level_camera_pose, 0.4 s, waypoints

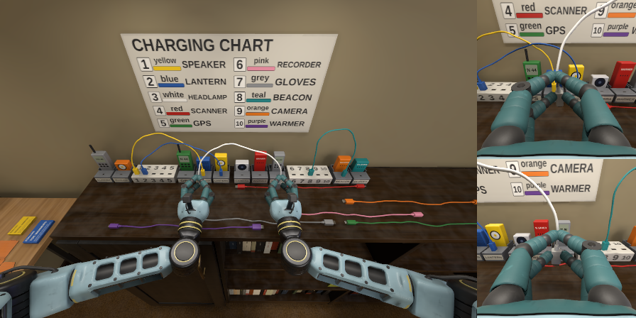R 130 465 387, -1 0 100, 100 0 1, 0, tips 19 -3 131, 19 6 132, -19 13 131, -19 -14 130. L -126 465 387, -1 -1 100, 100 1 1, 0, tips 19 2 131, 19 -7 132, -19 -6 130, -19 16 130. Base. Head 0 43. Camera 577, 0 68 73, 100 0 0
R532616347499500600600500501000t500500500i500500500m500500500r500500500 L469616347499499600600501501000t500500500i500500500m500500500r500500500 B500500500 E500500

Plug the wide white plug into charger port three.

Rt500529480i500458464m500460470r500539473 L468616347t500471479i500542465m500536471r500462475 B499614500
